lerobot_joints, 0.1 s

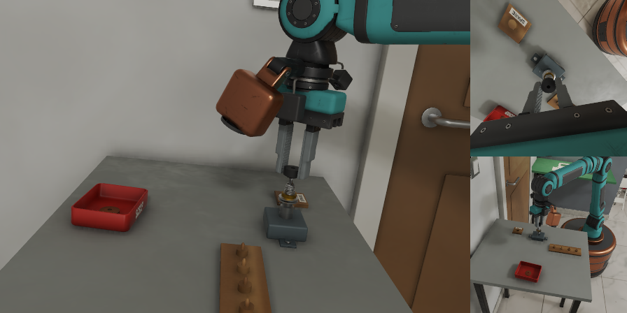R joints 48 17 78 0 85 -90, 572 -574 104, 0 0 -100, -66 75 0, 26. Camera 825 17 293, -25 -93 -27, -97 23 11
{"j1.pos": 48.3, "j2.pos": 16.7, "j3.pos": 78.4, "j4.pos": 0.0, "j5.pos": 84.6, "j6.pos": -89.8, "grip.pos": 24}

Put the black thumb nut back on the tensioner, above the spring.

{"j1.pos": 48.3, "j2.pos": 16.7, "j3.pos": 79.0, "j4.pos": 0.0, "j5.pos": 84.0, "j6.pos": -89.8, "grip.pos": 0}
